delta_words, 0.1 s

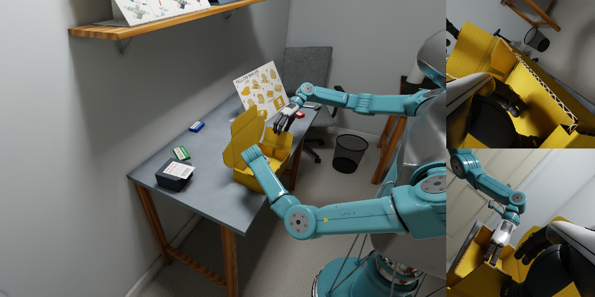R 232 585 894, -33 89 -31, -65 -45 -61, 43, tips 15 19 124, 21 76 125, 4 78 125. L 117 715 761, -18 97 17, -60 3 -80, 43, tips 15 -18 125, 21 -76 126, 4 -76 125. Base. Camera 734, -3 60 80, 100 5 0

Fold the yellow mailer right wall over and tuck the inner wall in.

R right 30 down 8 away 39 tipnear 1 ccw 1 close 11t500507499i500495500m500496500 L down 13 near 1 tipaway 0 open 1t501499500i501496501m500500500 B500500500
